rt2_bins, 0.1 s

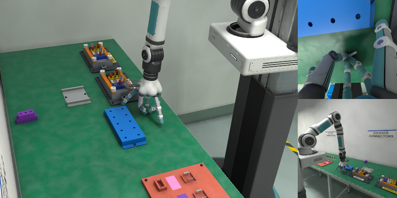R 446 -8 16, 8 6 -99, -80 -58 -10, 7, tips 0 -12 146, 101 -32 139, 7 9 146, -7 9 147, -101 -33 139. Base. Camera 797 1233 884, -23 -81 -53, -97 26 3

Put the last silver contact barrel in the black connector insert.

0 128 128 128 128 128 128 255 128 128 128 128 128 128 128 128 128 128 128 128 128 128 128 128 128 128
